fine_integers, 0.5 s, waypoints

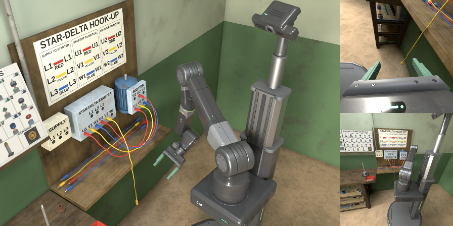R 61 -394 691, 79 -17 -59, -1 -97 26, 90. Base. Camera 939 465 1903, -60 -56 -57, -68 73 0
6089,-39373,69082,25964,1508,12801,9028,0,0,0

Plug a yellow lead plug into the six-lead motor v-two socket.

11489,-45939,50505,24728,-3913,15421,9028,-1,-9,-1
